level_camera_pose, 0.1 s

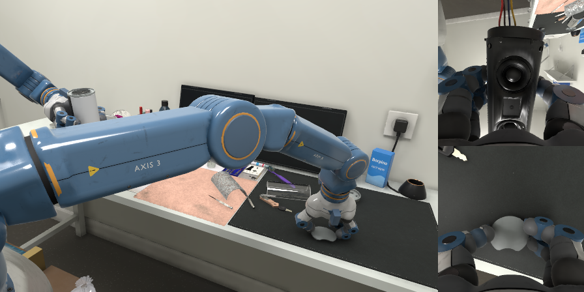R 281 448 651, 7 96 28, 100 -5 -5, 41, tips 0 -33 108, 15 25 108, -16 35 110. L -312 240 749, 82 24 -52, 54 0 84, 51, tips 0 38 115, 21 -34 117, -9 -36 117. Camera 473, 2 36 93, 100 -5 0
R570612413507596528600495495041t500500500i500500500m500500500 L422560437582524448554500584051t500500500i500500500m500500500

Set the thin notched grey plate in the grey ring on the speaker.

R570606413507595529600494497026t500506498m500492497 L422560437582525448554500584036t500472487i499522492m499525490
